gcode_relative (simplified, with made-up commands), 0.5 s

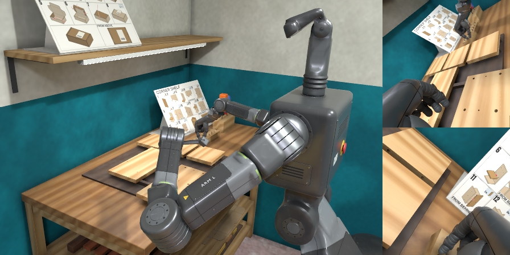R 626 -441 53, 0 1 -100, 100 6 0, 0, tips 15 38 124, 17 55 125, 6 44 67, -10 40 59, -21 40 54. L 421 90 163, 16 -20 -97, -60 76 -26, 70, tips 15 -4 124, 21 -89 125, 4 -89 125, -13 -90 121, -28 -92 108. Base. Camera -202 961 689, 51 -79 -34, -84 -55 3

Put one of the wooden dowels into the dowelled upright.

T1 G91 G1 X-14.4 Y39.4 Z59.1 A0.0 B0.0 C9.4 S0.0
T1 M100 (thumb) -0.6 -6.4 2.7
T1 M100 (index) -1.5 5.9 2.8
T1 M100 (middle) 0.1 0.7 -1.9
T1 M100 (ring) 0.1 1.7 -1.7
T1 M100 (little) -0.4 1.2 -2.1
T2 G91 G1 X-0.3 Y-0.1 Z0.2 A0.0 B0.0 C0.0 S69.2
